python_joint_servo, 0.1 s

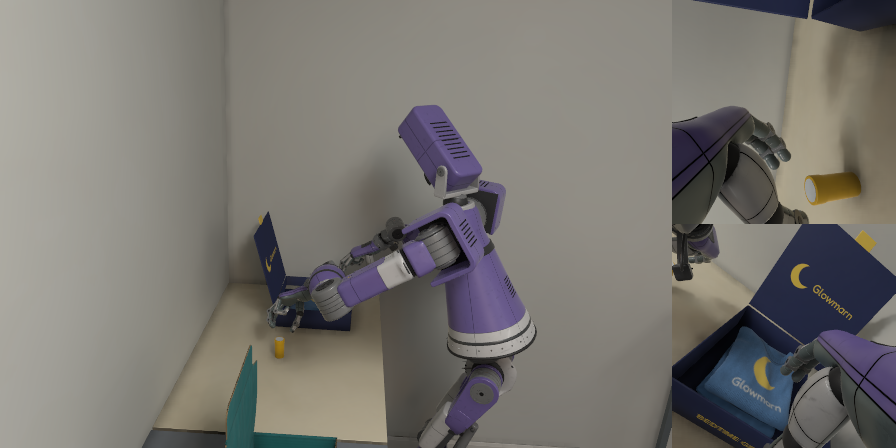R joints 20 40 -12 131 34 -74 13, 418 -183 156, 12 3 -99, 92 38 12, 86, tips 15 -3 125, 24 98 126, 6 99 125, -10 40 66. L joints 72 25 -83 92 7 -105 52, 509 179 99, -5 69 -72, -100 -7 0, 53, tips 15 -13 124, 23 -81 125, 6 -81 125, -10 -41 66. Torso joints 497. Base. Camera -333 1593 1008, 41 -85 -32, -90 -44 4
right.servo_j([0.354, 0.697, -0.214, 2.291, 0.590, -1.295, 0.235])
right.gripper.move(0.086)
right.move_thumb(0.015, -0.003, 0.125)
right.move_index(0.024, 0.098, 0.126)
right.move_middle(0.006, 0.099, 0.125)
right.move_ring(-0.010, 0.040, 0.066)
left.servo_j([1.253, 0.438, -1.452, 1.607, 0.127, -1.832, 0.911])
left.gripper.move(0.053)
left.move_thumb(0.015, -0.013, 0.124)
left.move_index(0.023, -0.081, 0.125)
left.move_middle(0.006, -0.081, 0.125)
left.move_ring(-0.010, -0.041, 0.066)
torso.move(0.497)
base.move(0.000, 0.000, 0.000)

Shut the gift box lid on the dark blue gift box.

right.servo_j([0.394, 0.683, -0.241, 2.279, 0.584, -1.319, 0.235])
right.gripper.move(0.079)
right.move_thumb(0.015, 0.000, 0.125)
right.move_index(0.024, 0.095, 0.126)
right.move_middle(0.006, 0.094, 0.125)
left.servo_j([1.257, 0.473, -1.432, 1.671, 0.145, -1.843, 0.904])
left.gripper.move(0.054)
left.move_middle(0.006, -0.080, 0.125)
left.move_ring(-0.010, -0.041, 0.065)
